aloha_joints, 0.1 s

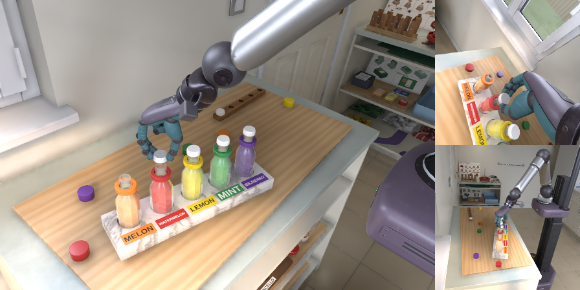R joints -35 33 -4 103 -9 7 13, 524 299 1044, 0 0 -100, 89 46 0, 23, tips 15 27 124, 24 65 126, 6 65 125, -10 42 56, -22 42 51. Torso joints 791. Base. Camera 86 649 1491, 51 -62 -60, -73 -68 7
[-0.614, 0.571, -0.067, 1.795, -0.149, 0.131, 0.232, 0.24, 0.015, 0.027, 0.124, 0.024, 0.065, 0.126, 0.006, 0.065, 0.125, -0.010, 0.042, 0.056, -0.022, 0.042, 0.051, 0.791, 0.000, 0.000, 0.000]

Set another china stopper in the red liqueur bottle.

[-0.611, 0.585, -0.067, 1.793, -0.149, 0.119, 0.231, 0.08, 0.017, 0.047, 0.119, 0.022, 0.052, 0.122, 0.006, 0.057, 0.122, -0.010, 0.041, 0.057, -0.021, 0.041, 0.051, 0.791, 0.000, 0.000, 0.000]
